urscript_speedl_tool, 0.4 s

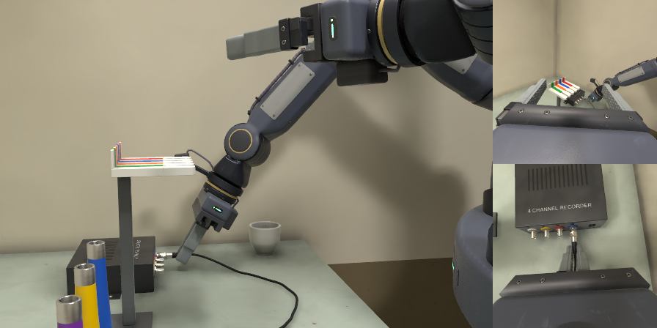R -111 273 868, -51 86 -8, -16 0 99, 8. L 36 -50 535, -70 7 71, 71 -4 70, 110. Camera 302, 0 13 99, 100 0 0

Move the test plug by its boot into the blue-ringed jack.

speedl(in_tool([-0.002, -0.001, -0.001, -0.01, -0.01, -0.01]), a=5) # right
rq_move(186) # right
speedl(in_tool([0.000, 0.002, 0.000, 0.00, 0.00, 0.00]), a=5) # left
rq_move(0) # left
